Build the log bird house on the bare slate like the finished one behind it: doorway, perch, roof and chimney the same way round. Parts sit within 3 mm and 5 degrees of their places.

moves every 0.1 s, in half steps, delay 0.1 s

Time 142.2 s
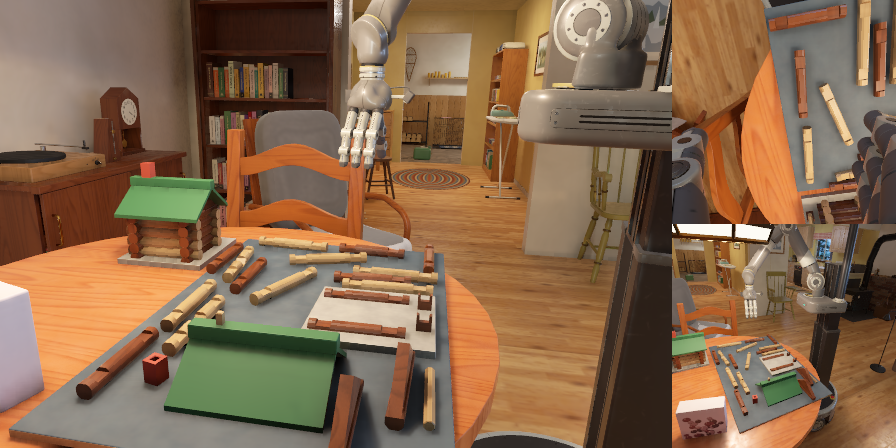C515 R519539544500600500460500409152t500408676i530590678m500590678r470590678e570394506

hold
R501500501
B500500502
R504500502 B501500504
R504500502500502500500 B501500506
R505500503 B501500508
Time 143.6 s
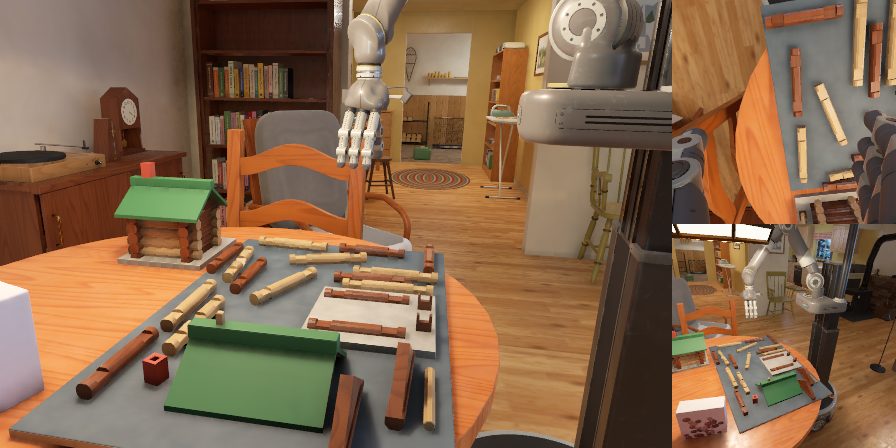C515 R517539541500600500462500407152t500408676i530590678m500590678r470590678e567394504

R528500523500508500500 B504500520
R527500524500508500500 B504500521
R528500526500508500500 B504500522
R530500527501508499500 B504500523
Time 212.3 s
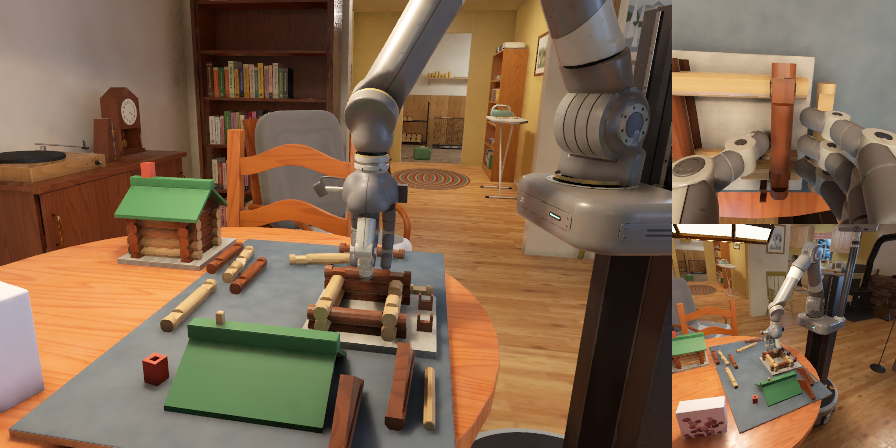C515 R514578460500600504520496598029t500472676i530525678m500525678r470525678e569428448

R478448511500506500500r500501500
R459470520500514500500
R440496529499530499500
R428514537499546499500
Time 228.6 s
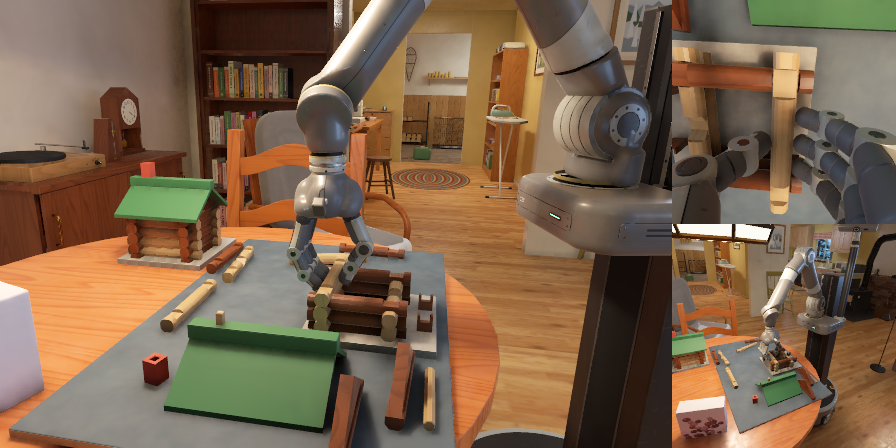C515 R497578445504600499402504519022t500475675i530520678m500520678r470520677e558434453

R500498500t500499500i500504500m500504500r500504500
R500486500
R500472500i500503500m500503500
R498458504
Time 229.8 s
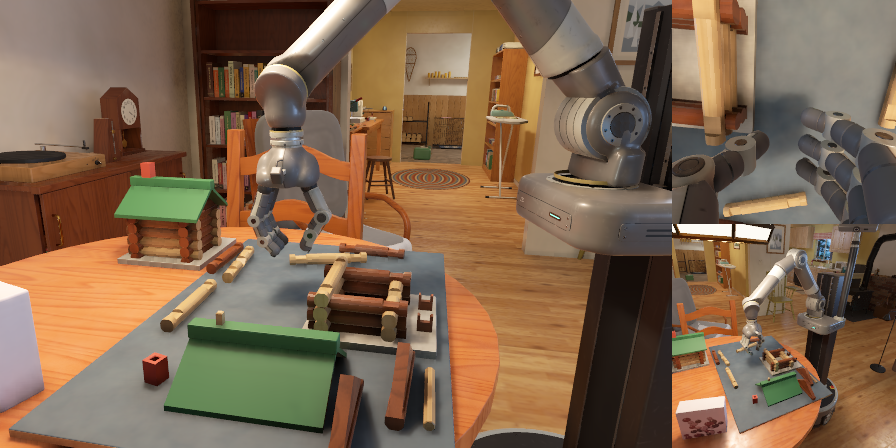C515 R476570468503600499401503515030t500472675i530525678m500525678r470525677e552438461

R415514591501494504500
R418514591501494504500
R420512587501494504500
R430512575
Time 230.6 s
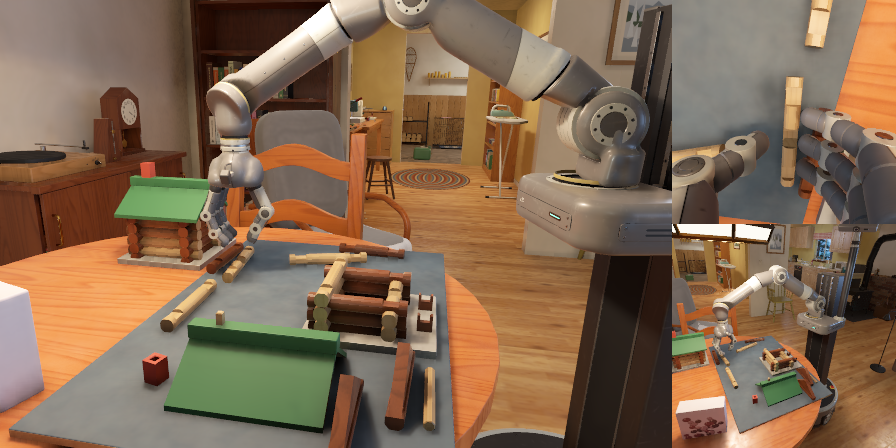C515 R446578500501600499400501509030t500472675i530525678m500525678r470525677e531463478

R489534512
R492524512
R494514508
hold
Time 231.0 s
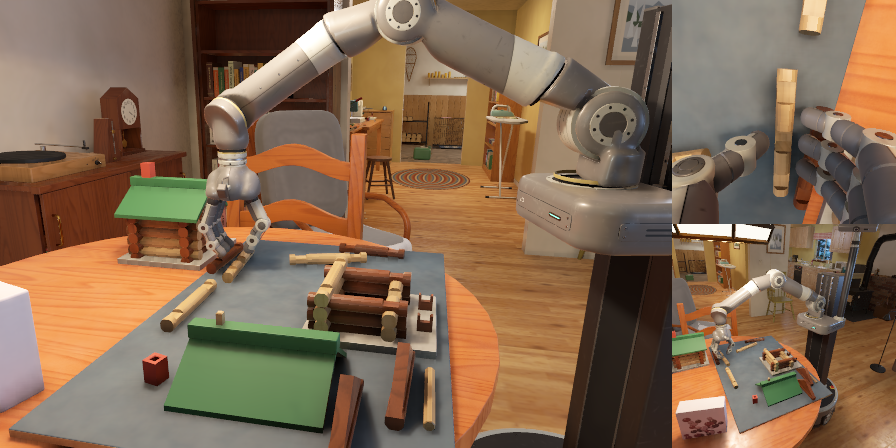C515 R444585503500600500400501509030t500472675i530525678m500525678r470525677e528469480

hold
hold
hold
R505498503500500494500
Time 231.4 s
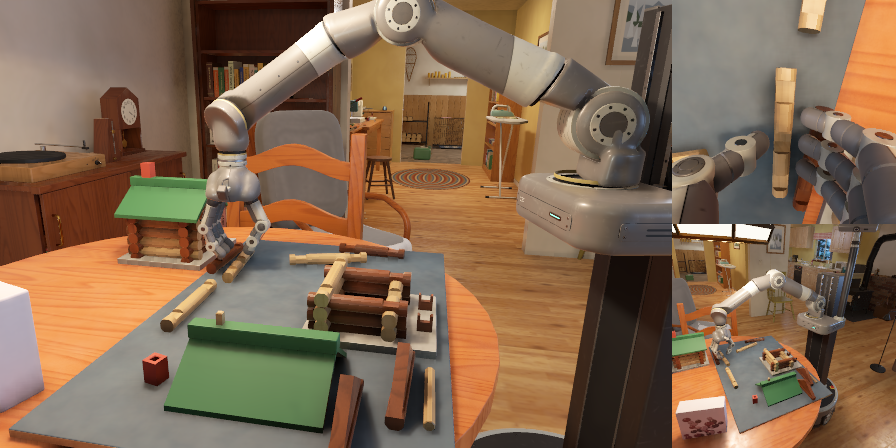C515 R444585503500600500400500509030t500472675i530525678m500525678r470525677e528470480

R511498509499500490500
R515498514500500484500
R516500515498500480500
R512508511499500487500
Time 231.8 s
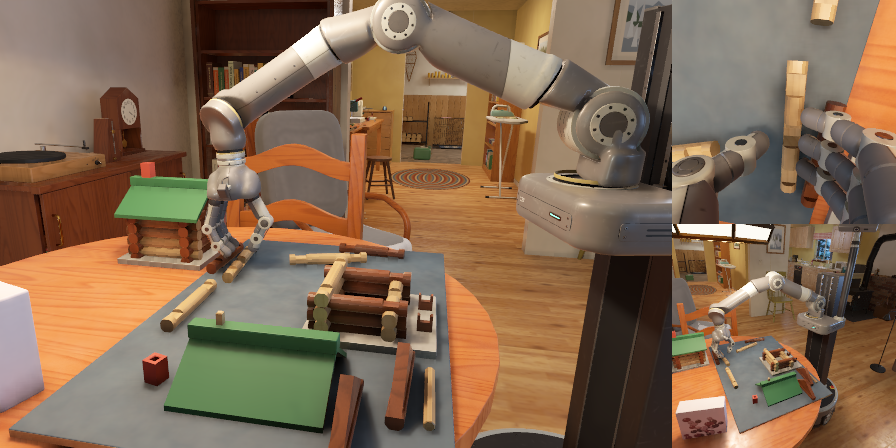C515 R447585505510600499401510509030t500472675i530525678m500525678r470525677e527473481

R507516507
R504516502
R501514499
R509506498
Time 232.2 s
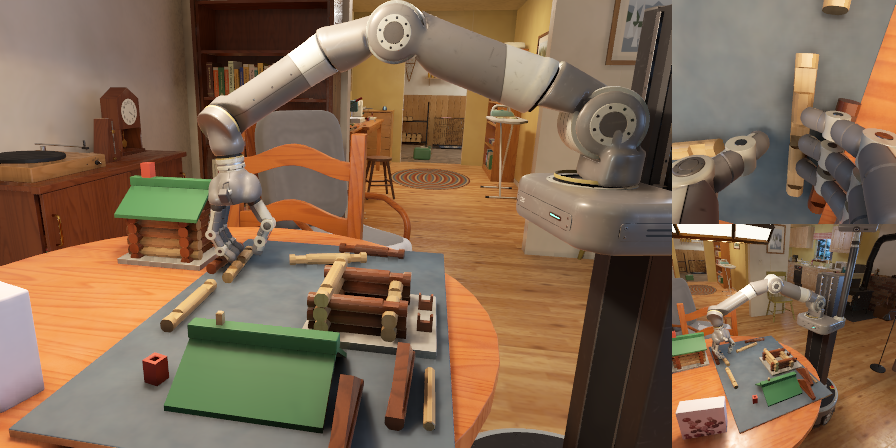C515 R448588506513599499401513509030t500472675i530525678m500525678r470525677e525477482

R520502498
R524502497r500500501
R524504497500500497500i500501501
R524504497
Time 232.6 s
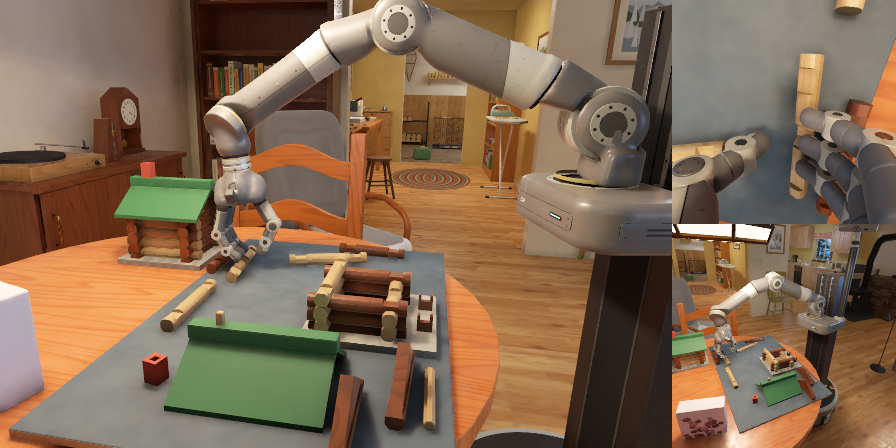C515 R452588506513599499401513509030t500472675i530524677m500525678r470524677e526473482

R523504499r500502501
R521504497i500503501r500503501
R520502498
R513494499
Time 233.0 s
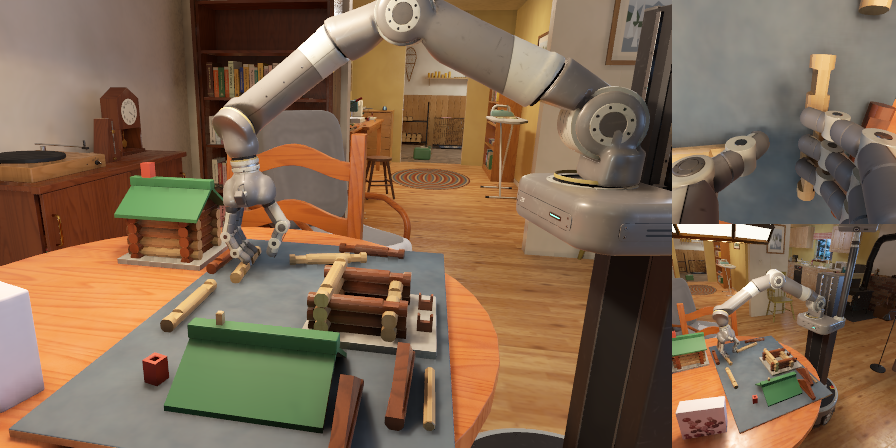C515 R457588505513599499401513509030t500472675i530525678m500525678r470525678e528469481

R503486500r500501500
R483488502i500499500r500499500
R467496502
R474510501
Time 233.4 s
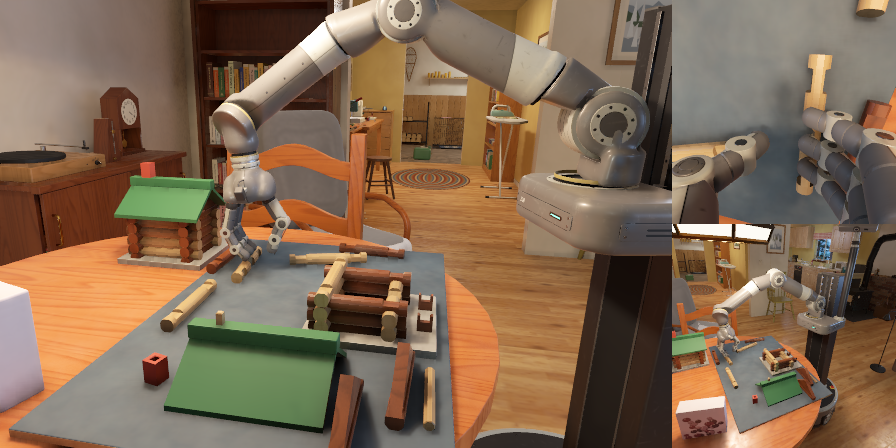C515 R455586506513599499401513509030t500472675i530526678m500525678r470526679e529468481

R491516502
R508510501
R520502498
R526502499
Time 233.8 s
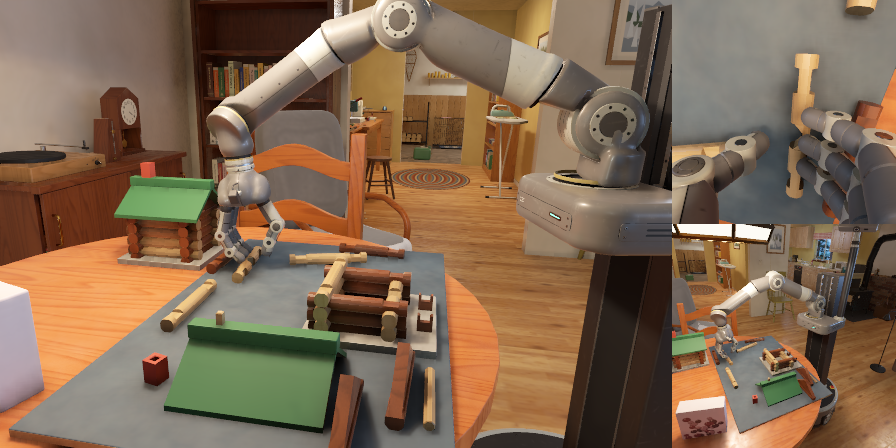C515 R454588506513599499401513509030t500472675i530526678m500525678r470525678e527472481

R526504499r500501500
R524504497
R524506497i500501500
R521504497
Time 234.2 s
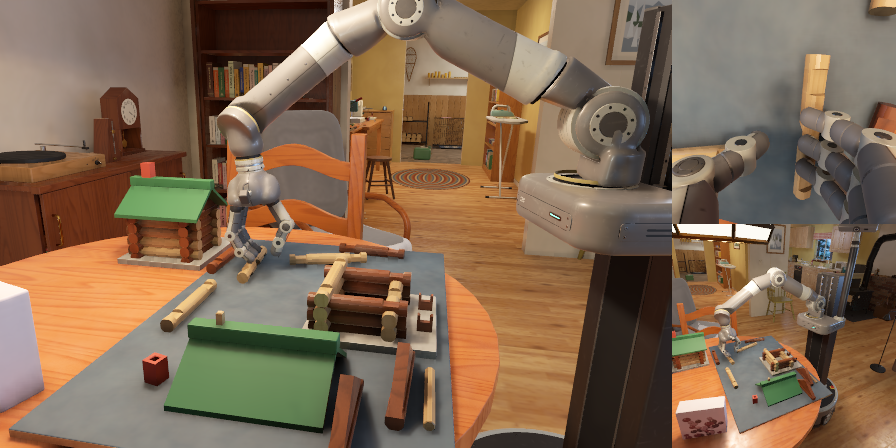C515 R459588505513599499401513509029t500472675i530525678m500525678r470525678e530467481

R521504497i500502500
R514496498r500502500
R506484500500500500500
R500480500500500503500i500500501r500501500
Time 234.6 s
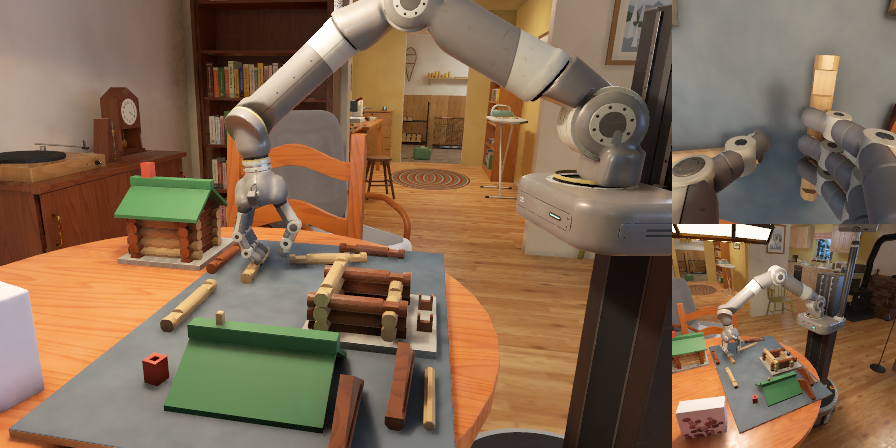C515 R463587505513599499401513509030t500472675i530526678m500525678r470526678e531464481

R493486498501500504500i500499500r500499500
R481494493501500510500i500499500
R468500488501500513500
R467500489501500513500
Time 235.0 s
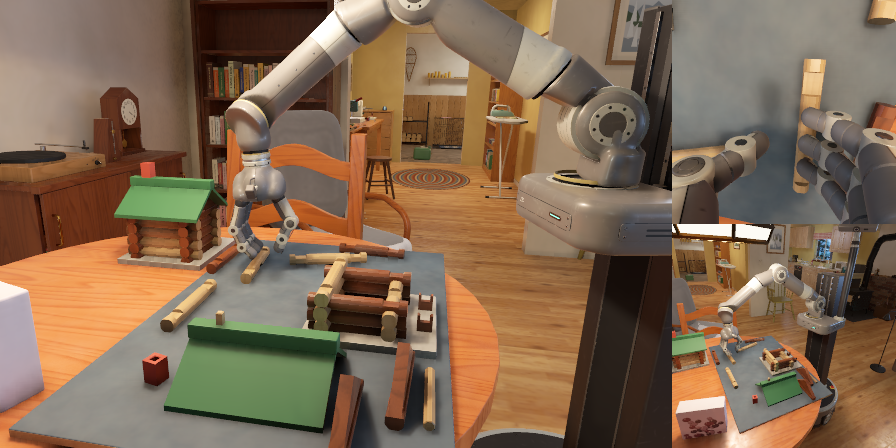C515 R460585504508600500401508509030t500472675i530526678m500525678r470526678e533461480

R471502491502500511500
R483502493502500509500
R490502495500500506500
hold
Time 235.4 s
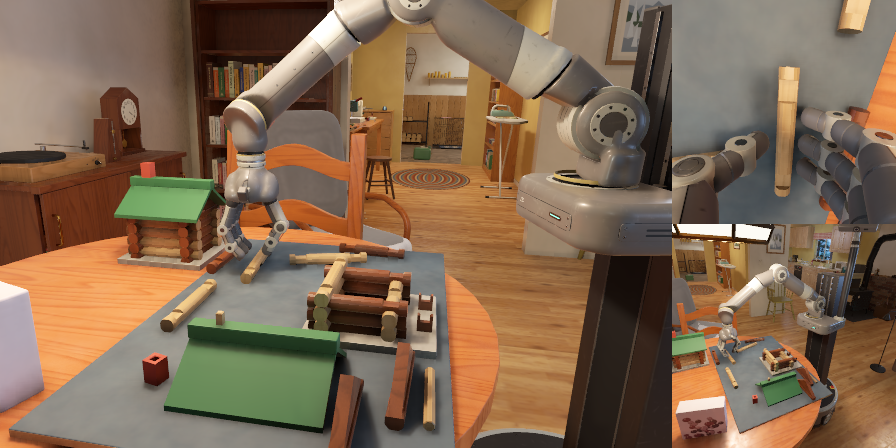C515 R454585502500600501400500509030t500472675i530526678m500525678r470525678e533461479

hold
hold
hold
R500510500
R500522500
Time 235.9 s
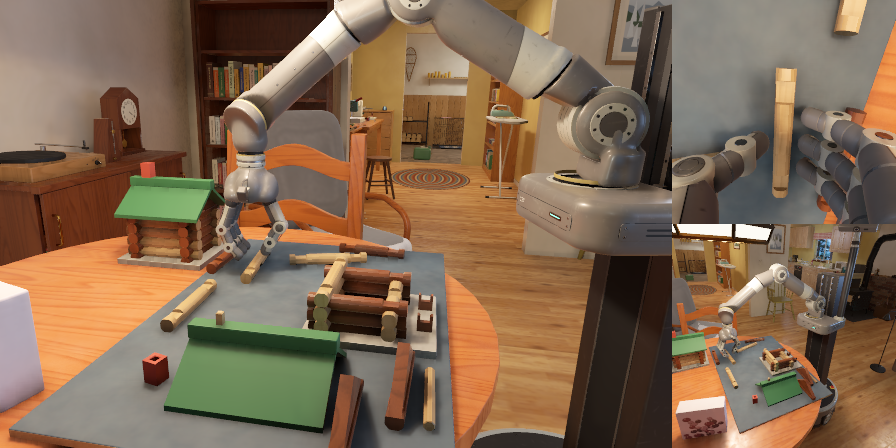C515 R454585502500600500400500509030t500472675i530526678m500525678r470525678e533461479

R500532500
R500532500
R500524500
R500514500t500503500i500496500m500496500r500496500
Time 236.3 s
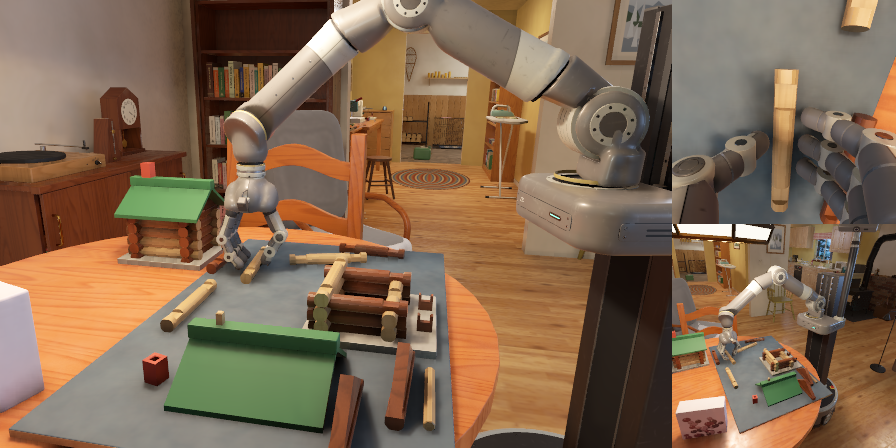C515 R454591502500600500400500509030t500472675i530526678m500525678r470525678e531464480

R500506500t500504500i500495500r500495500
R501504501i500495500m500496500
Rt500504500i500495500m500496500r500495500
Rt500504500i500495500m500496500r500495500
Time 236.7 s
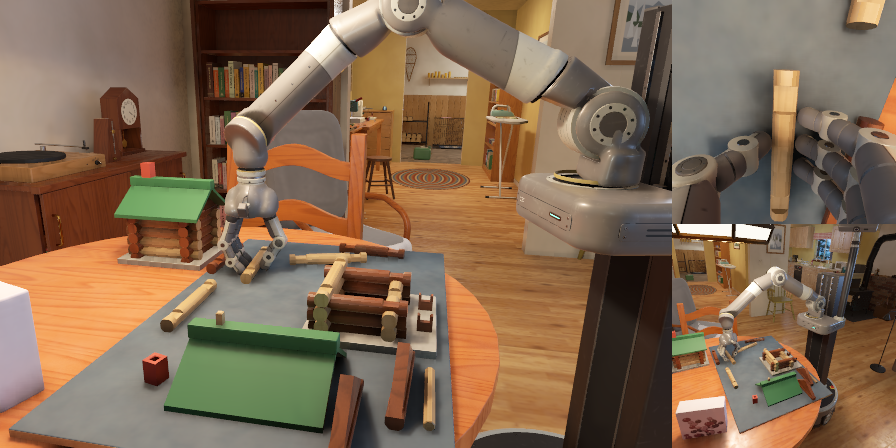C515 R454594502500600500400500509023t500475675i530522678m500522678r470521678e530466480

Rt500499500i500499500m500499500r500499500
Rt500505498i500498499m500499499r500498499
R500498500t500511496i500495498m500496498r500496498
R500486500t500516494i500493497m500494497r500493497
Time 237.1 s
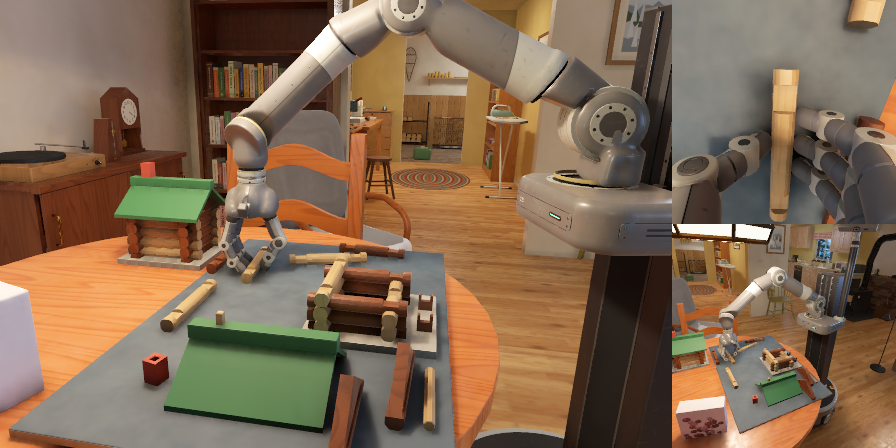C515 R454594502500600500400500509021t500476675i530519678m500520678r470520678e530466480

R501472499t500514495m500494498
R504454496t500514495i500492497m500493498r500492497
R509444489
R529452472r500493498
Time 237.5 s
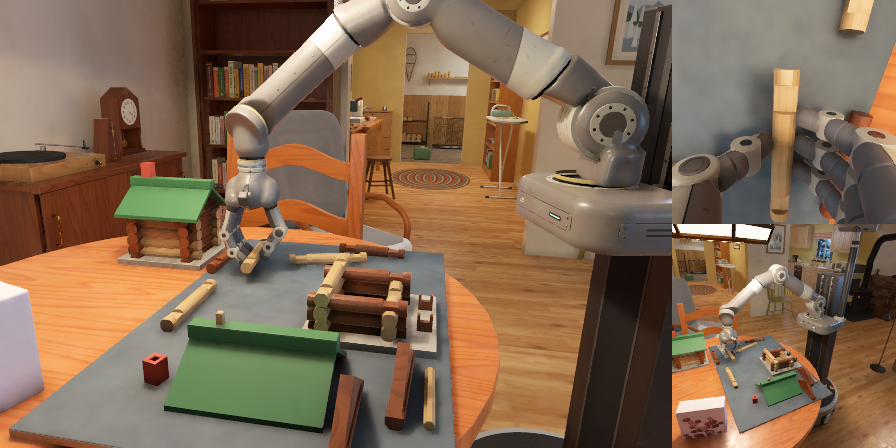C515 R454588502500600500400500509018t500478675i530519678m500519677r470519678e532462480

R550468453
R566472436500502500500
R580470424500504500500
R587470420500504497500
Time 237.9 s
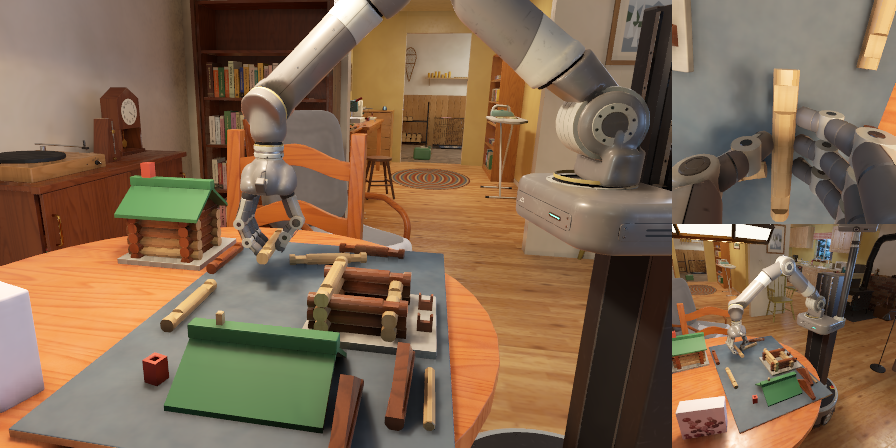C515 R467578490499600500400499510018t500478675i530519678m500519677r470519678e541449474

R589470419500506497500
R587472417499506499500
R586470419499506499500
R586470419
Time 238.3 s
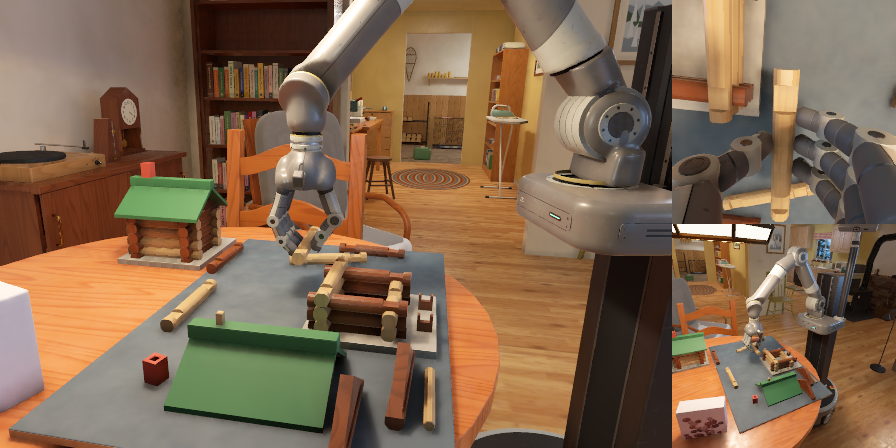C515 R486572472499600500401499514018t500478675i530519678m500519677r470519678e556435465

R586470419500504497500
R586470419500506497500
R586472419497506497500
R583478424
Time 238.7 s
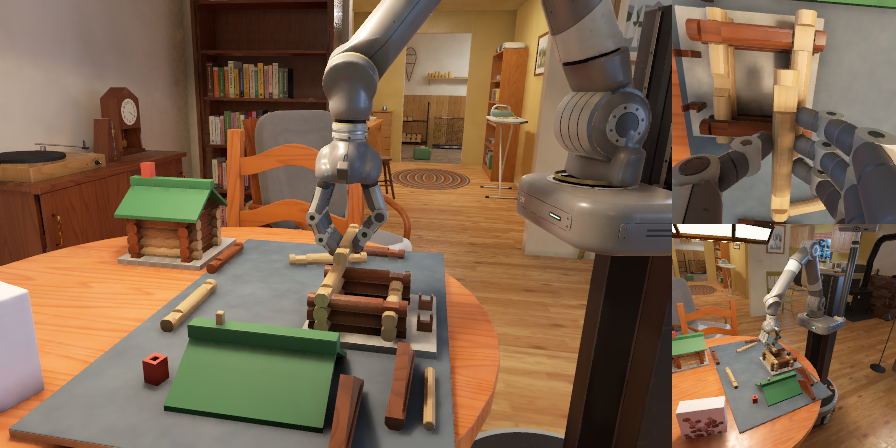C515 R506565453499600500402499518018t500478675i530519678m500519677r470519678e573426458

R575486431500502497500
R557508444
R538530461
R520542480499500499500
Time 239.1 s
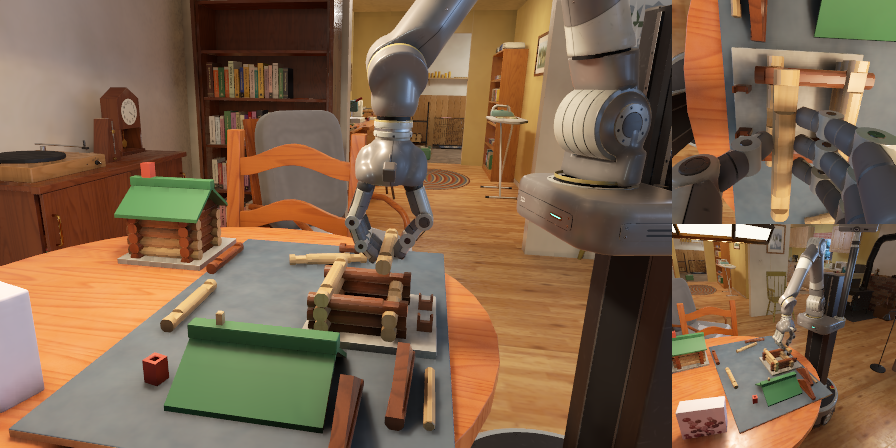C515 R521565439500600500402499519018t500478675i530519678m500519677r470519678e585421455

R509542492
R504530496
R501518499
hold
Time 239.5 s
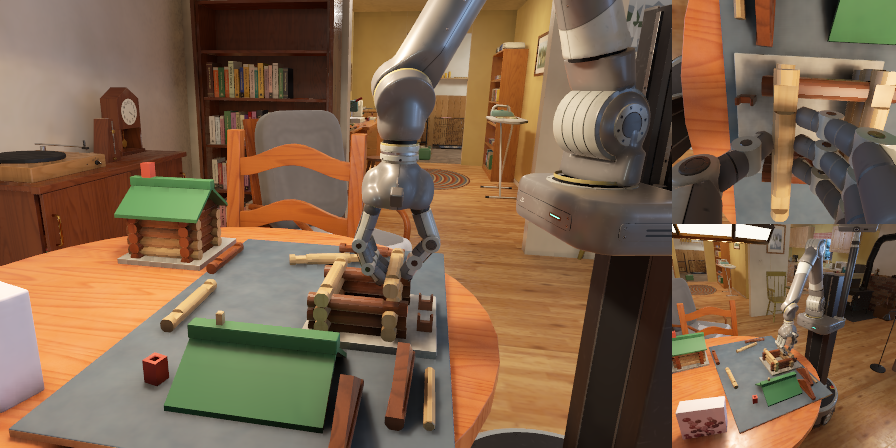C515 R523572437500600500402500519018t500478675i530519678m500519677r470519678e579423453

hold
hold
hold
R500508497500502500500
R500514494
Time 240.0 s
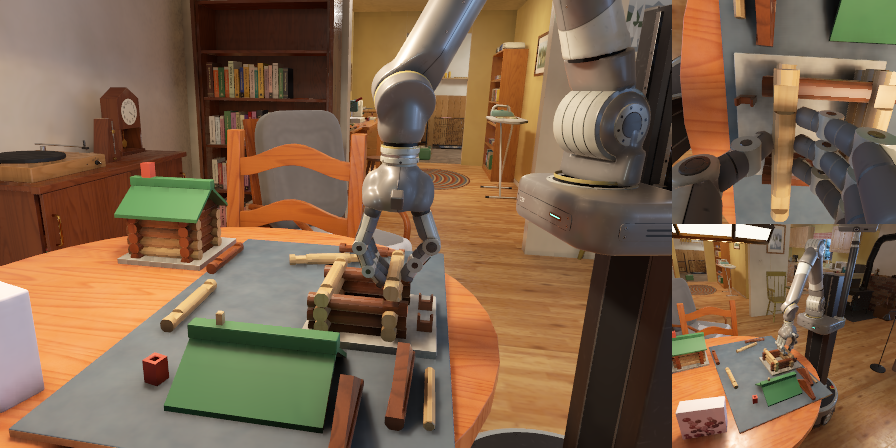C515 R523573438500600500402500519018t500478675i530519678m500519677r470519678e579424453

R499518496
R499520499
R500516500
R500510500t500510497i500494499m500495499r500494498
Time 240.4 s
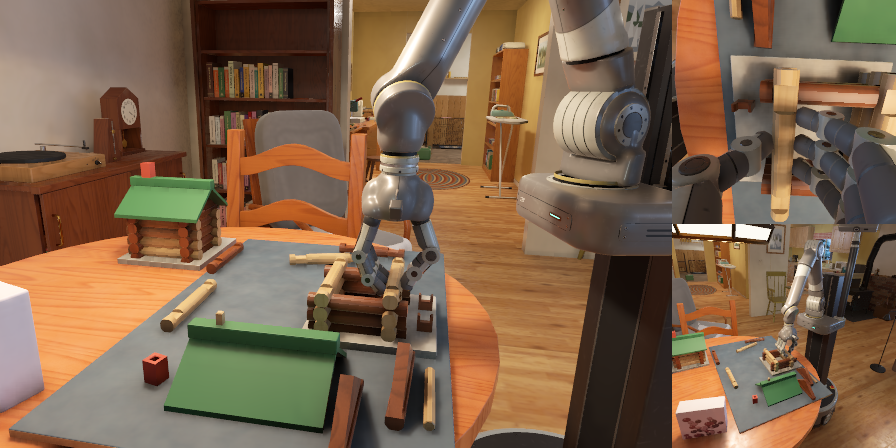C515 R523577437500600500402500520018t500478675i530519678m500519677r470519678e575425451

Rt500503499i500498500m500498500r500498500
R500502500t500499500i500501500m500501500r500501500
Rt500498500i500502500m500502500r500502500
Rt500497500i500504500m500504500r500504500
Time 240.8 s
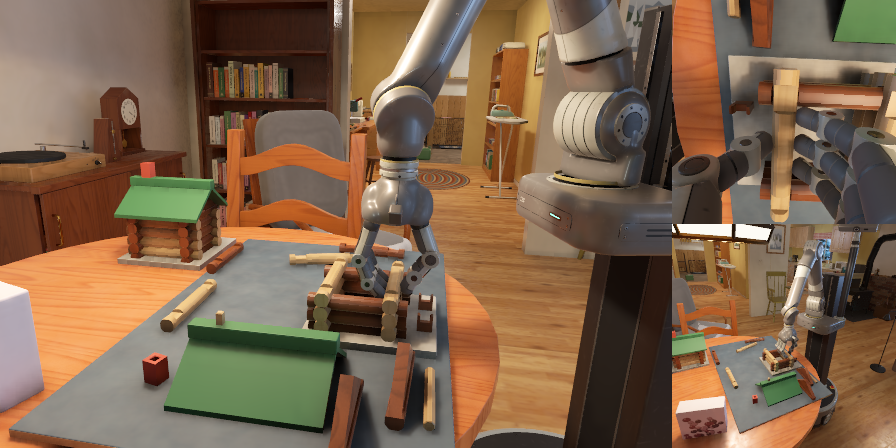C515 R523578437500600500402500520019t500477675i530519678m500520678r470520678e574426451

hold
hold
R500488500i500503500m500502500r500503500
R500472500t500499500m500502500r500502500
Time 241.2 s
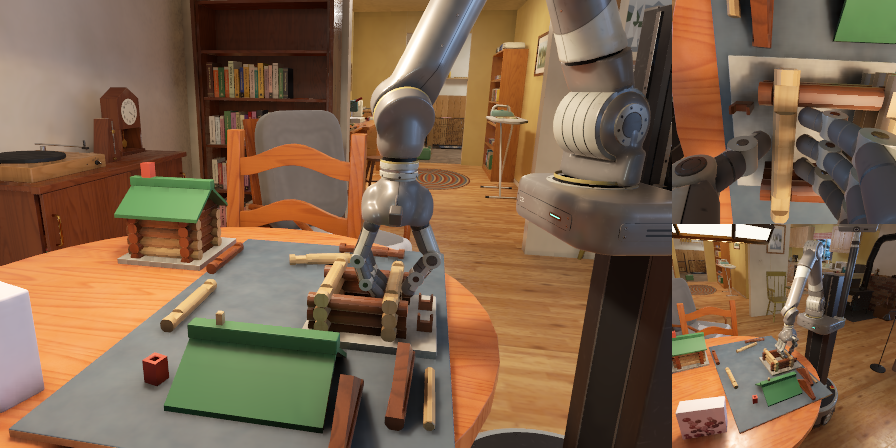C515 R523579437500600500402500520026t500474675i530523678m500523678r470523678e574426451

R501450504t500499500
R499438511
R498448528500504500500t500499500
R500468548501510499500
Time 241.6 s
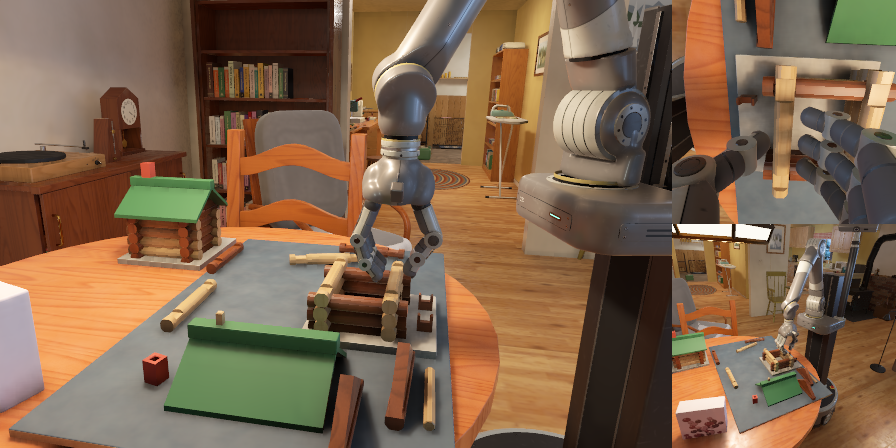C515 R523569438500600500402500520029t500473675i530525678m500525678r470525678e582422454

R500494572501522499500
R499512592500534500500
R496522605500548500500
R497524612500558500500
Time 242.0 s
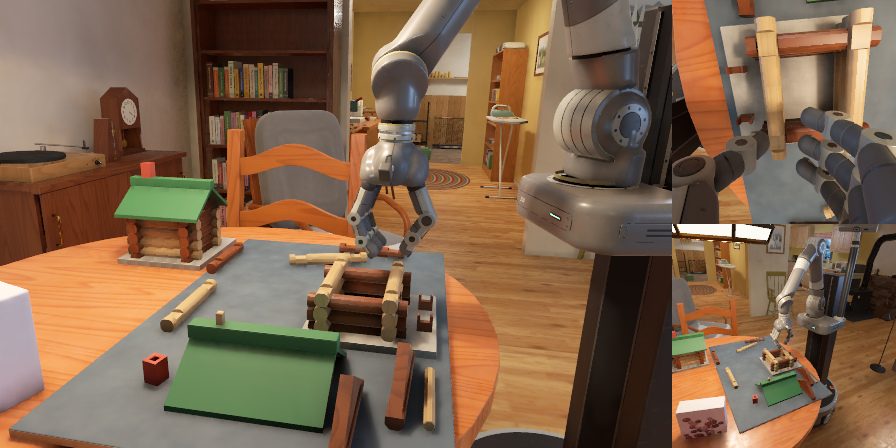C515 R523566453500600500407500536029t500473676i530525678m500525678r470525678e586421458

R499526613500566500500
R500524615501570499500
R499524613501570499500
R497524612501572501500
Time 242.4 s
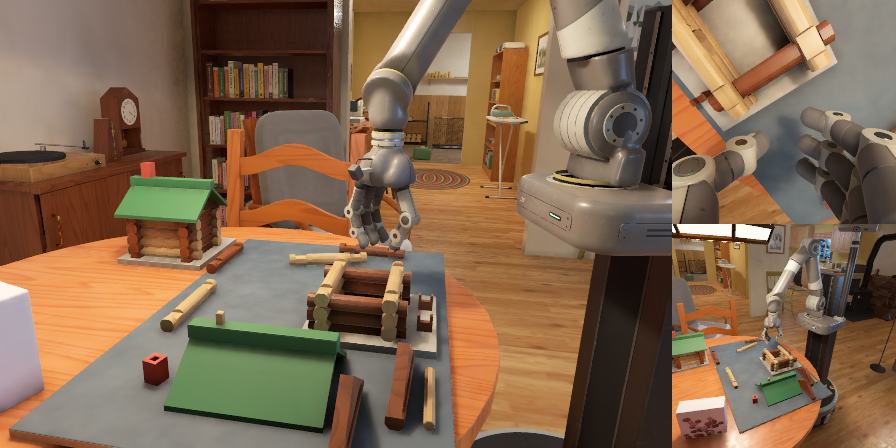C515 R522571478501600499435501576029t500473676i530525678m500525678r470525678e579423463

R497524612501572501500
R499524613503570500500
R499524613503564500500
R499522610501556501500
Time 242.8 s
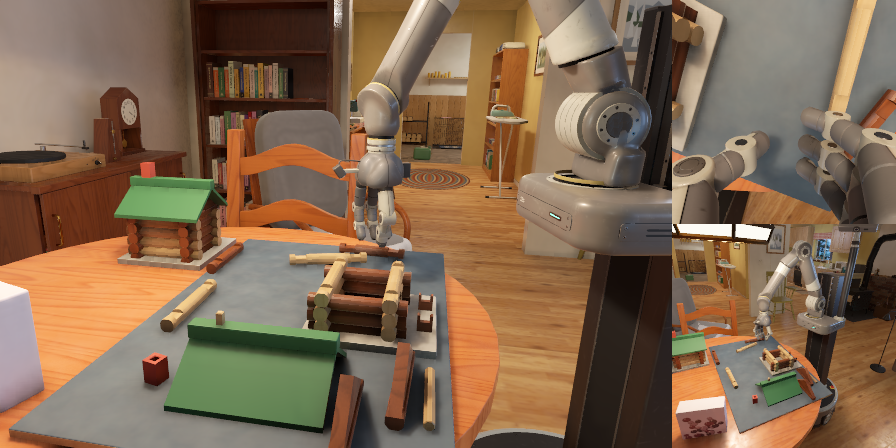C515 R522577504500600499486501599029t500473676i530525678m500525678r470525678e568428470

R498520600501546501500
R499518586503532500500
R499518562501520499500
R500516540500510500500
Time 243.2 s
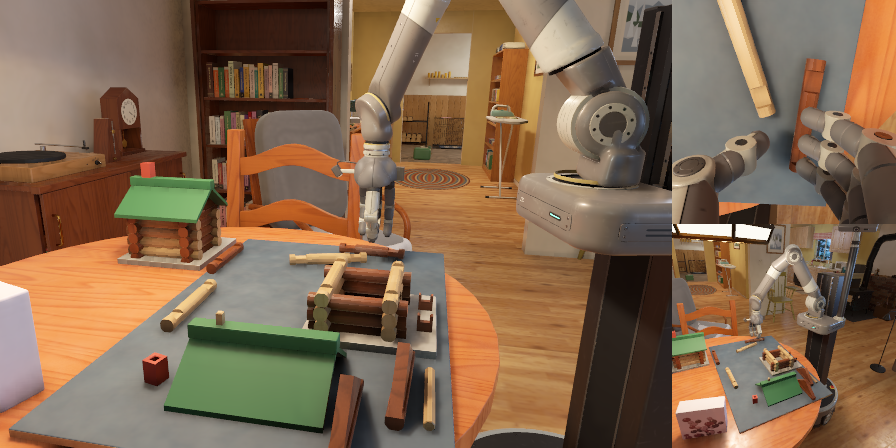C515 R521582526500600500522500598029t500473676i530525678m500525678r470525678e559434479

R499514520501504501500
R500512506
hold
hold
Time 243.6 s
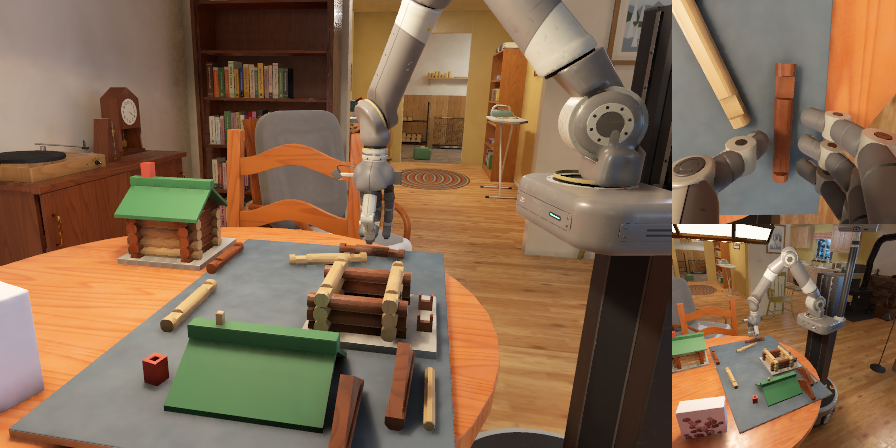C515 R521585532500600499527500596029t500473676i530525678m500525678r470525678e556438483

hold
R499512499
R499524499
R500532500e488514516
